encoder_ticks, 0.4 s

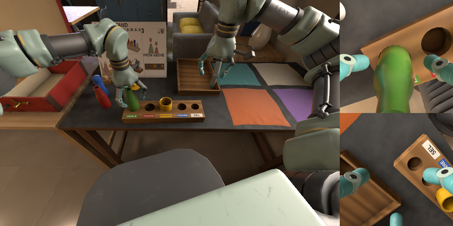R joints 105 54 -81 104 -128 137 91, 460 -301 189, 0 0 -100, 0 100 0, 74, tips 0 -45 146, 39 22 147, -39 23 146. L joints 104 14 -99 84 -108 103 -64, 527 28 99, 0 0 -100, -17 -99 0, 75, tips 0 46 147, 39 -23 147, -39 -23 147. Torso joints 245. Base. Head -16 50. Camera 100 -23 476, 61 -18 -77, -28 -96 0
3241,2658,1124,3228,592,3605,3086,74,0,-45,146,39,22,147,-39,23,146,3230,2208,917,3005,814,3224,1322,75,0,46,147,39,-23,147,-39,-23,147,245,0,0,2048,1864,2619

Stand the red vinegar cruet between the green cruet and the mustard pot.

3241,2658,1124,3228,592,3605,3086,74,0,-44,146,39,22,147,-39,23,147,3306,2199,922,2959,855,3287,1261,75,0,46,147,39,-23,147,-40,-23,147,245,0,0,2048,1864,2619
